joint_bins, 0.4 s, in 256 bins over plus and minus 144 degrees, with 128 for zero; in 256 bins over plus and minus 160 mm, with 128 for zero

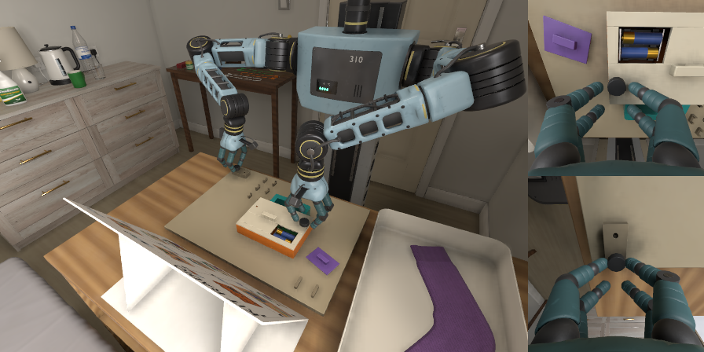R joints 100 76 -122 138 -110 82 -116, 320 -288 47, 1 -17 -99, 100 0 1, 21, tips 19 -18 132, 19 20 132, -19 16 131, -19 -16 131. L joints 106 20 -120 97 104 -65 160, 444 55 68, -3 0 -100, 0 -100 0, 32, tips 19 24 131, 19 -24 131, -19 -24 131, -19 24 131. Torso joints 630. Base. Camera 914 242 563, -67 -45 -59, -53 85 -4

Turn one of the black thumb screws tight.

128 128 128 128 128 128 128 10 128 136 125 128 115 123 128 115 123 128 143 123 128 128 128 128 128 128 128 75 128 128 128 128 128 128 128 128 128 128 128 128 128 128 128 128
